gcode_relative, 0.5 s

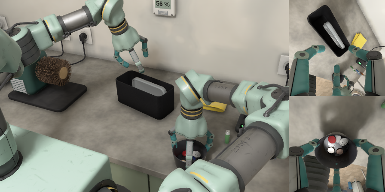R 522 -120 44, 1 0 -100, -25 -97 0, 93, tips 0 -57 147, 48 26 146, -46 25 147. L 703 139 219, 35 -16 -92, 88 -27 38, 70, tips 0 43 147, 37 -21 147, -37 -22 147. Camera -161 -340 725, 74 39 -55, 44 -90 -6

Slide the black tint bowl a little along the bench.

T1 G91 G1 X-0.7 Y-0.2 Z-0.5 A0.0 B0.0 C0.0 S99.9
T1 M100 (thumb) 0.0 -12.4 -0.1
T1 M100 (index) 18.4 9.3 1.5
T1 M100 (middle) -18.5 8.4 1.2
T2 G91 G1 X0.0 Y0.0 Z0.0 A0.0 B0.0 C0.0 S70.0
